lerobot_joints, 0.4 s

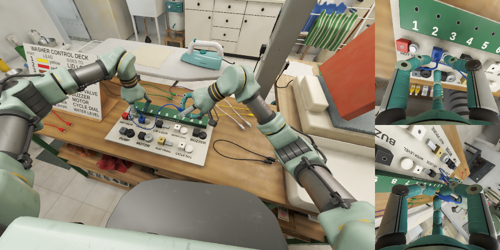R joints 54 13 -44 96 -136 101 121, 502 78 975, 0 71 -71, 0 71 71, 12, tips 0 -13 132, 12 7 132, -13 7 132. L joints 79 43 -83 86 -133 109 -48, 555 283 909, 0 0 -100, 57 -82 0, 31, tips 0 24 147, 20 -12 147, -21 -12 147. Torso joints 379. Base. Camera 103 11 1408, 62 7 -78, 12 -99 0
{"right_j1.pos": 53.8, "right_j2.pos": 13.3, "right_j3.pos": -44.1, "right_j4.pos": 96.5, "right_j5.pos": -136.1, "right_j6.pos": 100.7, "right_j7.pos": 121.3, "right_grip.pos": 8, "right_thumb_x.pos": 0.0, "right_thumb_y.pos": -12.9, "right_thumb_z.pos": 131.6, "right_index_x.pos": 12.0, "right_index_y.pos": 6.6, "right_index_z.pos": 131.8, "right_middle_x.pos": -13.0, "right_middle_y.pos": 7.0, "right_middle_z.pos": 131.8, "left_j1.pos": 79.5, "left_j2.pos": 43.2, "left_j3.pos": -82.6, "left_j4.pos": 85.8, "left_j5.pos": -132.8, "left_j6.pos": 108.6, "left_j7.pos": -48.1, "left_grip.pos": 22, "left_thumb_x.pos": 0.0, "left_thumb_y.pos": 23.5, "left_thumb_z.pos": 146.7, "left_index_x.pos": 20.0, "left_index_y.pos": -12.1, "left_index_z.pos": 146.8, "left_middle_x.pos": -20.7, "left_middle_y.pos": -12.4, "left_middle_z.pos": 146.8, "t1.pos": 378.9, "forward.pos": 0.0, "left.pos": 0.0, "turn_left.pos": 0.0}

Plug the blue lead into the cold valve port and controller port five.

{"right_j1.pos": 53.8, "right_j2.pos": 13.3, "right_j3.pos": -44.1, "right_j4.pos": 96.5, "right_j5.pos": -136.1, "right_j6.pos": 100.7, "right_j7.pos": 121.3, "right_grip.pos": 0, "right_thumb_x.pos": 0.0, "right_thumb_y.pos": -10.1, "right_thumb_z.pos": 129.5, "right_index_x.pos": 4.2, "right_index_y.pos": 4.3, "right_index_z.pos": 126.9, "right_middle_x.pos": -4.9, "right_middle_y.pos": 3.5, "right_middle_z.pos": 126.9, "left_j1.pos": 81.2, "left_j2.pos": 47.0, "left_j3.pos": -71.7, "left_j4.pos": 92.4, "left_j5.pos": -117.9, "left_j6.pos": 108.1, "left_j7.pos": -59.0, "left_grip.pos": 24, "left_thumb_x.pos": 0.0, "left_thumb_y.pos": 24.6, "left_thumb_z.pos": 147.0, "left_index_x.pos": 21.5, "left_index_y.pos": -12.9, "left_index_z.pos": 147.1, "left_middle_x.pos": -22.0, "left_middle_y.pos": -12.9, "left_middle_z.pos": 146.9, "t1.pos": 379.2, "forward.pos": -0.1, "left.pos": 0.0, "turn_left.pos": 0.0}
